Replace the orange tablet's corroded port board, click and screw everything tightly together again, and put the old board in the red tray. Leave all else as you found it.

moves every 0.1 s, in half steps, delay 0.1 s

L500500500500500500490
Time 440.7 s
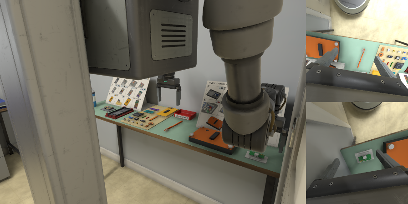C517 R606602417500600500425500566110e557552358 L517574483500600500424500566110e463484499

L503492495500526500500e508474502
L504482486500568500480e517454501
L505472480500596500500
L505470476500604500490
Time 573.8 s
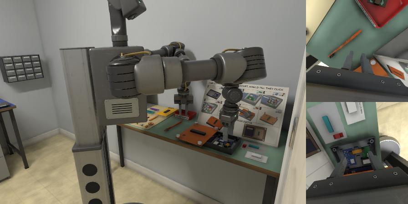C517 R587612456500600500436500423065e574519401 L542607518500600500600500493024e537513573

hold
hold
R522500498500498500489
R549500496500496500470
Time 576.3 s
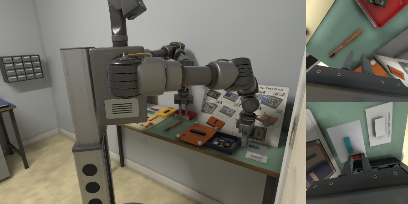C517 R608623455500600500440500420025e571529412 L542607518500600500600500493024e537513573

hold
hold
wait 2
R500496500
R500490500
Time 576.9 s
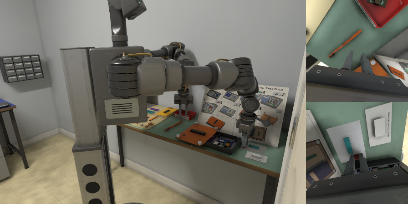C517 R608623455500600500440500420015e571528412 L542607518500600500600500493024e537513573

R500482500
R498474501
R500466500e501468496
R496460499500494500500
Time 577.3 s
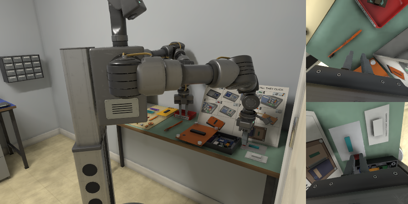C517 R607619455500600500440500420015e572524411 L542607518500600500600500493024e537513573

R480462502500458500500
R463470502500420500500
R452484501501400502500
R451492502501396502500
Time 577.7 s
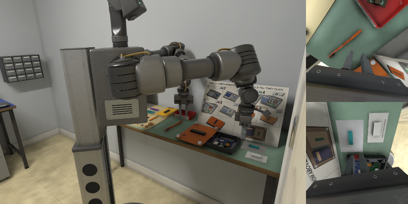C517 R602612455501600500475500403015e572515407 L542607518500600500600500493024e537513573

R451498502500396500500
R451502504500396500500
R451508502501396502500
R453514503501404502500e495476510
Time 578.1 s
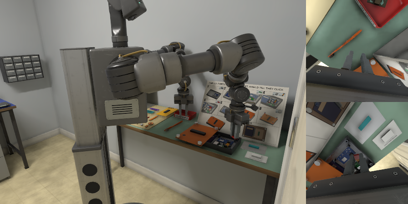C517 R592612456500600500550500413015e572509407 L542607518500600500600500493024e537513573

R471520502500442500500e498496509
R490520501500480500500e502516501
R498516499
hold
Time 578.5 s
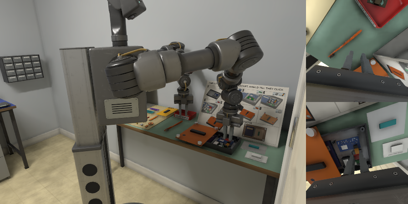C517 R587616456500600500577500436015e572510408 L542607518500600500600500493024e537513573

hold
R500498500
hold
hold
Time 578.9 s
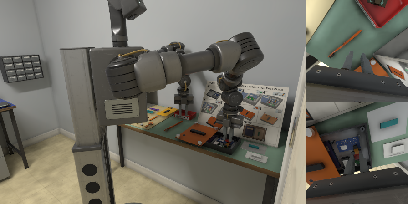C517 R587616456500600500577500436015e572510407 L542607518500600500600500493024e537513573

R500510500
R501518502
R501522502
R502518499
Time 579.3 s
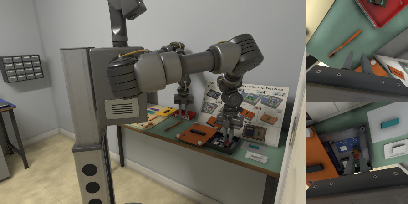C517 R587618456500600500577500436015e572512408 L542607518500600500600500493024e537513573

R500514500
R500510500
R500510500
R500516500
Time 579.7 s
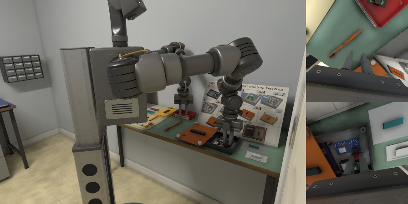C517 R587621456500600500577500436015e572514408 L542607518500600500600500493024e537513573

R500520500
R500522500
hold
hold
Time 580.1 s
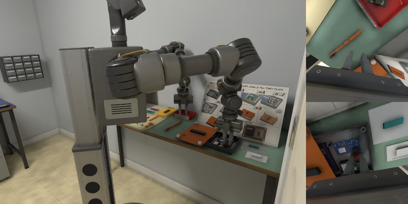C517 R587621456500600500577500436015e572515409 L541607518500600500600500493024e537513573

R500514500
R500506500
R500504500
R500502500500500500510
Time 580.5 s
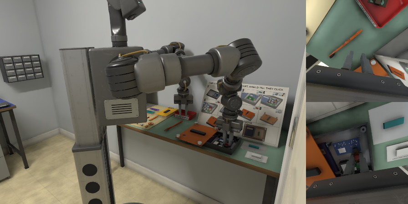C517 R587621456500600500577500436015e572514409 L542607518500600500600500493024e537513573

hold
hold
hold
hold
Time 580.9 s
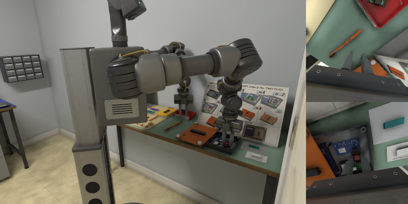C517 R587622456500600500577500436025e572515409 L542607518500600500600500493024e537513573

R500496500
R500490500
R500480500
R500472500
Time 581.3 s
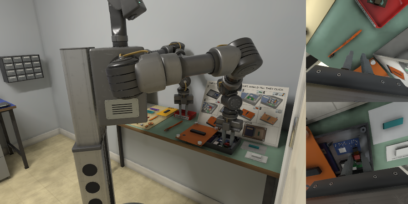C517 R587619456500600500577500436025e572513408 L542607518500600500600500493024e537513573

R500464500
R500460500
R500472500
hold
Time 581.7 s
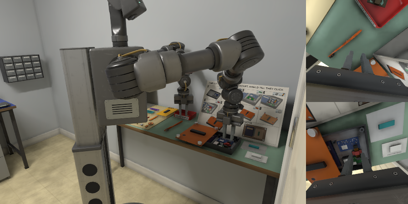C517 R587612456500600500577500436025e571508407 L542607518500600500600500493024e537513573

hold
hold
R514500498500542500504
R528500496500586500508
R536500494500604500500
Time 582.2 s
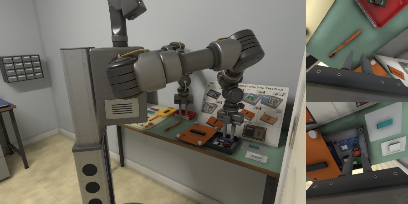C517 R589612456500600500562500422031e572510406 L542607518500600500600500493024e537513573

R536500494500604500504e505526494
R536500496500604500500e503524497
R536500496500604500504e503526497
R534500494500606500500e502526499
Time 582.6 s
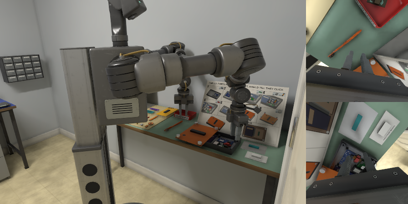C517 R597612455500600500490500401041e573516405 L542607518500600500600500493024e537513573

R536500494499606498504
R536500494499604498500
R536500494500604500504
R534500494500604500500e498514515
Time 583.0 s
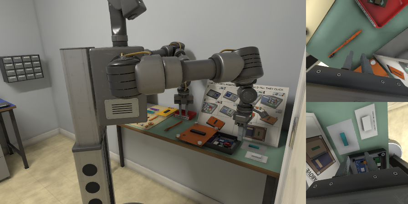C517 R604612453500600500423500436049e573522406 L542607518500600500600500493024e537513573

R534500496500606500503e496508522
R534500496500604500500e495508526
R536500494500606500504e494514529
R536500494500604500500e491514534
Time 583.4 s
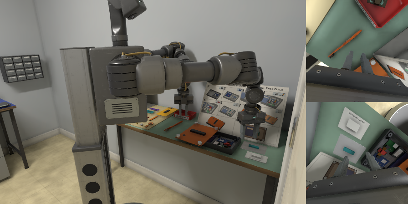C517 R612612452500600500400500509056e572524411 L542607518500600500600500493024e538513573

R532500495500596500500e489514534
R520500498500560500500e493508525
hold
hold
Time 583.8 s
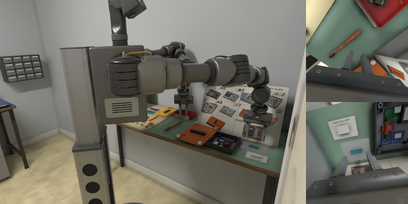C517 R617612452499600501420499560056e570526416 L542607518500600500600500493024e538513573

hold
R500518500
R500534500
R500542500
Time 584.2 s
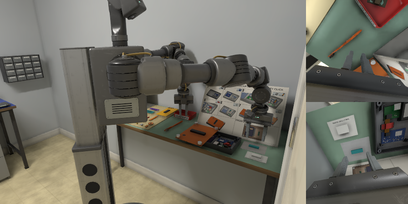C517 R617615452500600501420499560056e570529417 L542607518500600500600500493024e538513573

R502538501
R500534500
R498524501499500498500
R498514501
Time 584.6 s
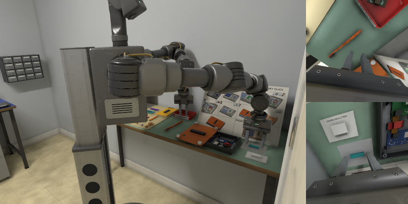C517 R617622452500600500420500560056e568534420 L542607518500600500600500493024e538513573

R500508500
R502504499
R500502500
hold
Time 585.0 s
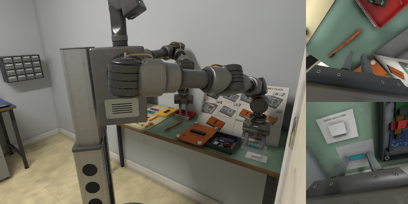C517 R617624452500600500420500560056e568535420 L542607518500600500600500493024e538513573

R500500500500500500460
R500500500500500500460
R500500500500500500460
R499500498500500500490
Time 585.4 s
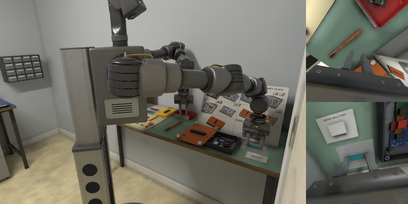C517 R617624452500600500420500560043e568535420 L542607518500600500600500493024e538513573

R499500498500500500490
R500500500500500500490
hold
hold
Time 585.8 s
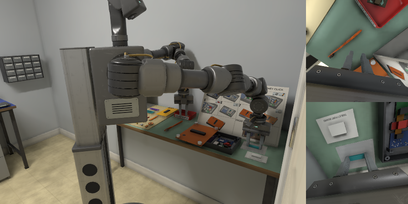C517 R618624452500600500420500560043e568535420 L542607518500600500600500493024e538513573

hold
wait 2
R499494498
R499488498
R500480500
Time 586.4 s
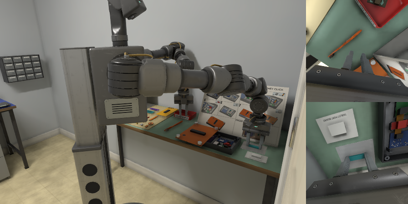C517 R617623452500600500420500560043e568534419 L542607518500600500600500493024e538513573

R498472501
R500462500
R496458499499494502500
R471462508499464502500
